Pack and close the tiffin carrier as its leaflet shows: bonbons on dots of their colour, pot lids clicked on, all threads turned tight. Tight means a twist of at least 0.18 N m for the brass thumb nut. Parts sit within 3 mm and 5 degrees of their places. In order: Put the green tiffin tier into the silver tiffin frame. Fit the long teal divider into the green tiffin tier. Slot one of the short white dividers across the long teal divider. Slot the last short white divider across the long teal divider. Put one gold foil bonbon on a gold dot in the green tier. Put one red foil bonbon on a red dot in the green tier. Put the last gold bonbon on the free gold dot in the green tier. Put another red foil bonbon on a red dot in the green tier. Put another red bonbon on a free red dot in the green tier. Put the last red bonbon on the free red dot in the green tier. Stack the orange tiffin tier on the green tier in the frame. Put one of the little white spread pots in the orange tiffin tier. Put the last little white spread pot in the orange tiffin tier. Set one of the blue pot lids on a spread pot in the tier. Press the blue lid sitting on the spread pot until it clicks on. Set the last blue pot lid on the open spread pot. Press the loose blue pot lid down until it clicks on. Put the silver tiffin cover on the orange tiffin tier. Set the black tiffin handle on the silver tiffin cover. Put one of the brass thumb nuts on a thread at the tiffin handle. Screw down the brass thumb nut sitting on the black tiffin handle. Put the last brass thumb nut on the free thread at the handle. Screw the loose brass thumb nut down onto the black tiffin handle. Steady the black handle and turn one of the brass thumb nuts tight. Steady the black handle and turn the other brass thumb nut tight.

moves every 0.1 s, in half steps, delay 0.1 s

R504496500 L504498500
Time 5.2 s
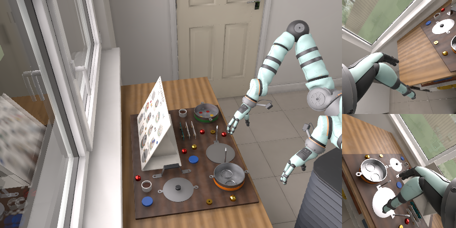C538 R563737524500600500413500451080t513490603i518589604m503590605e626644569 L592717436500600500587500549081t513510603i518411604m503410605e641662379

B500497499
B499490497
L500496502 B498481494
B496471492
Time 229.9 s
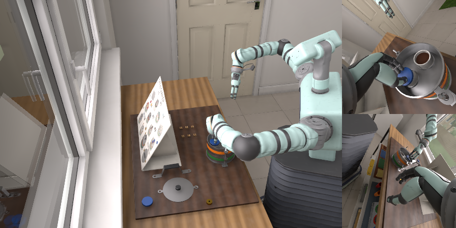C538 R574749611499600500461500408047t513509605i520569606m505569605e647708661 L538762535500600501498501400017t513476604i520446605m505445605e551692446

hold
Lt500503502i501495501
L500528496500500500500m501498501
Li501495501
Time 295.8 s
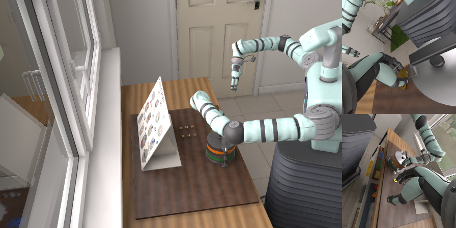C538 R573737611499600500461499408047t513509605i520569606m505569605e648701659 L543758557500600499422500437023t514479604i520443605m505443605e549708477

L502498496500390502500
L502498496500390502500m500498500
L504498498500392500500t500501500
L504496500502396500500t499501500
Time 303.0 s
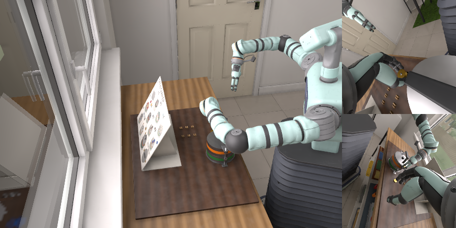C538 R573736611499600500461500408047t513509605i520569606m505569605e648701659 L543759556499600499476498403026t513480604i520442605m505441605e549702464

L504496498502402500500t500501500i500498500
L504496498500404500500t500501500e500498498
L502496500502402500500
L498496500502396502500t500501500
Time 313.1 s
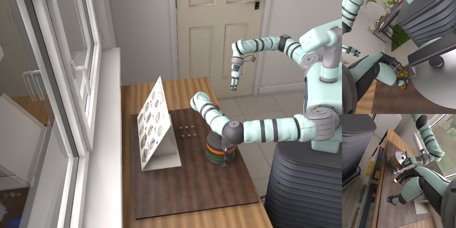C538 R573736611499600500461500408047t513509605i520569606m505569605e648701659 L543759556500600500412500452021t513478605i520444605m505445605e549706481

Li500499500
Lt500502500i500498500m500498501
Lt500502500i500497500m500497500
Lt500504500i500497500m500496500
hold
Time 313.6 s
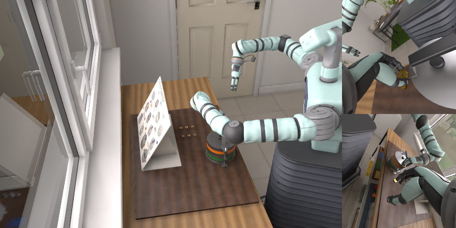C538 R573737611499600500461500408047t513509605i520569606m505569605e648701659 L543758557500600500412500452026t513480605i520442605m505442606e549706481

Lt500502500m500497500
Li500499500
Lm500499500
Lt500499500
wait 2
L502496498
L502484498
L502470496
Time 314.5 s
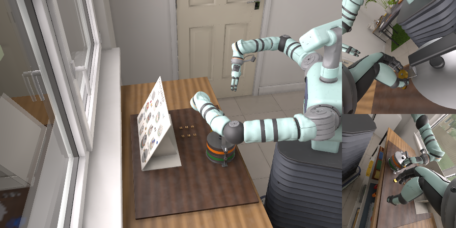C538 R573737611499600500461500408047t513509605i520569606m505569605e648701659 L543758557500600500412500452030t513482605i520440605m505439605e549706481

L503448492500492500500e495466486
L507428481500482500500
L513428457500474500500
L519438432500468500500
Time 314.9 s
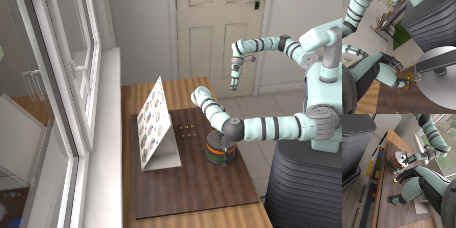C538 R573737611499600500461500408047t513509605i520569606m505569605e648701659 L544748555500600500416500446030t513482605i520440605m505439605e548699477

L522456412500464500500
L525474402500464498500
L527490400500464498500
L527502400500464498500e548480384
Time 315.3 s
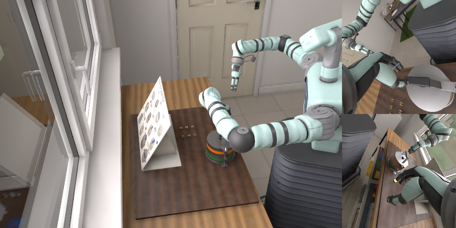C538 R573736611499600500461500408047t513509605i520569606m505569605e648701659 L548738535499600500435499424030t513482605i520440605m505439605e553692446

L527510400500464498500
L527516402500466498500
L527524404500466498500
L525532408500466498500
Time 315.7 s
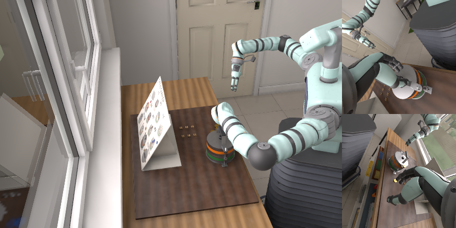C538 R573736611499600500461500408047t513509605i520569606m505569605e648701659 L553741516499600500455500411030t513482605i520440605m505439605e563688428

L521534428498470498500
L515532453498478500500
L506520475500488500500
hold
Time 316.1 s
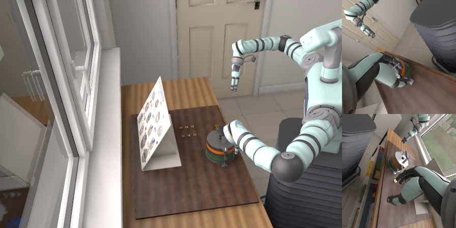C538 R573736611499600500461500408047t513509605i520569606m505569605e647701659 L557748501500600500476500403030t513482605i520440605m505439605e577685414

hold
hold
hold
B499500507
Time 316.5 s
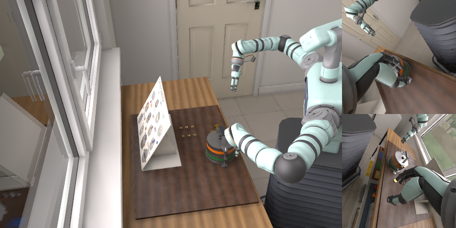C538 R573736611499600500461500408047t513509605i520569606m505569605e647701659 L557749500500600500477500403030t513482605i520440605m505439605e578685414

B498500521
B497499536
B496499549
B495499560
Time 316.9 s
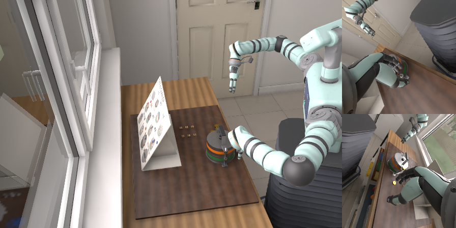C538 R567737604499600500468500405047t513509605i520569606m505569605e635701657 L560749492500600500485500401030t513482605i520440605m505439605e590685406

B494499567
B494499569
B494499568
B494499563
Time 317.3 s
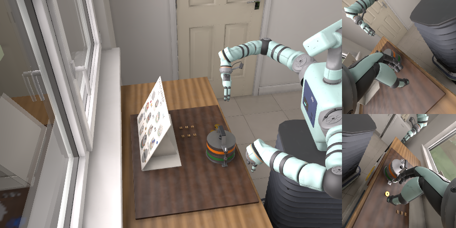C538 R557736586499600500485500401047t513509605i520569606m505569605e617701652 L570749475500600500503500400030t513482605i520440605m505439605e611685397

B495499554
B497500542
B498500528
B499500513
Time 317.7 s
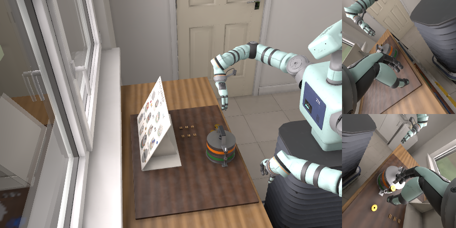C538 R550736567499600500503500400047t513509605i520569606m505569605e596701642 L582749460500600500520500402030t513482605i520440605m505439605e638685390

hold
hold
hold
hold
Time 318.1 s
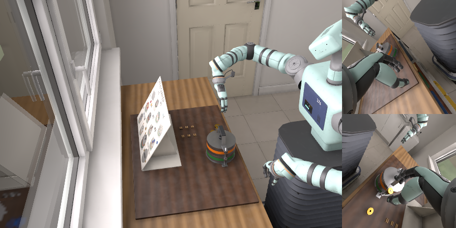C538 R549737566499600500504500400047t513509605i520569606m505569605e596701642 L583749459500600500521500402030t513482605i520440605m505439605e639685390

hold
R525494506t500505500i500495500m500495500
R547492513500502500500
R559500518t500505500i500495500m500495500
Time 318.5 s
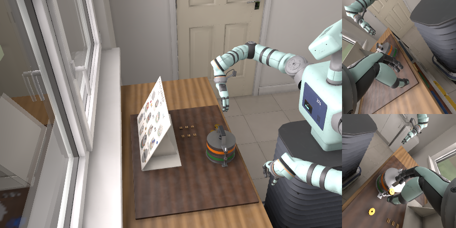C538 R553736567499600500504500400043t513511605i520567606m505567606e597700643 L583749459500600500521500402030t513482605i520440605m505439605e638685390

R560516522t500504499m500498499
R544544525500502500500t500501500m500499500
R520570525
R492584521500502498500
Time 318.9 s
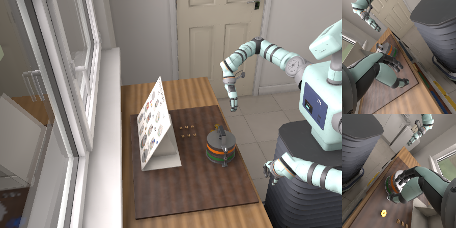C538 R563743572499600500502500400036t513515604i520564606m505564605e607697649 L583749459500600500521500402030t513482605i520440605m505439605e638685390

R467590516
R449588510500504500500
R438580505t500501500
R430570501502504502500
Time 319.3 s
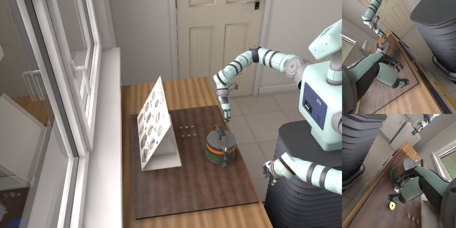C538 R553765575500600499500499400037t513514605i520564606m505564605e604712646 L583749459500600500521500402030t513482605i520440605m505439605e638685390

R428560499
R448548498
R472536498
R488518499
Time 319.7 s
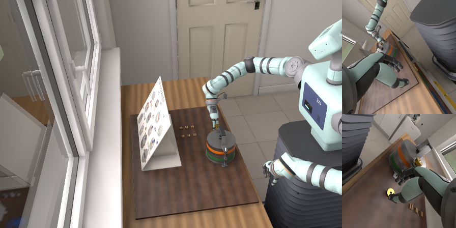C538 R542776575500600500499500400036t513515605i520564606m505564605e599720639 L583749459500600500521500402030t513482605i520440605m505439605e638685390

hold
hold
hold
hold
hold
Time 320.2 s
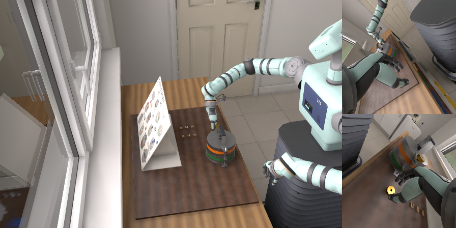C538 R541778575500600500499500400036t513515605i520564606m505564605e598722638 L583749459500600500521500402030t513482605i520440605m505439605e639685390

hold
R500496500
hold
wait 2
R502510500
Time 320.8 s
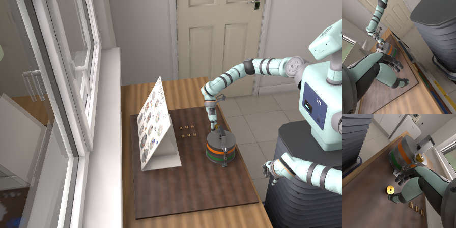C538 R540778575500600500499500400036t513515605i520564606m505564605e598722638 L583749459500600500521500402030t513482605i520440605m505439605e638685390

R504522500
R504524500500502500500
R502522500
R502514500500500500500
